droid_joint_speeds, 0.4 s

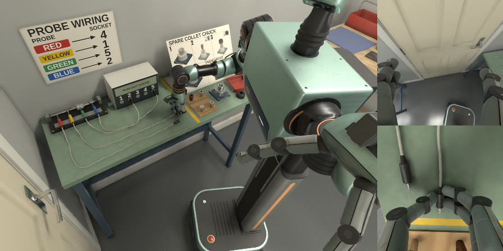R joints -20 37 118 34 -93 75, 319 -354 16, 0 0 -100, 52 -85 0, 6, tips 0 -12 144, 12 11 146, -12 11 146. L joints 72 110 137 -66 101 -40, 283 386 614, 71 18 -68, 23 -97 -2, 126, tips 0 75 145, 12 -74 147, -12 -74 147. Torso joints 839. Base. Camera 421 481 883, -13 -64 -76, -99 12 6

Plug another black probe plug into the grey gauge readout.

[0.07, 0.13, 0.15, 0.13, -0.15, -0.03, 1.00, 0.000, -0.008, 0.007, 0.000, 0.004, 0.001, 0.000, 0.003, 0.003, 0.04, -0.10, 0.00, -0.03, 0.10, 0.03, 0.00, 0.000, 0.000, 0.000, 0.000, 0.000, 0.000, 0.000, 0.000, 0.000, 0.000, 0.000, 0.000, 0.000]
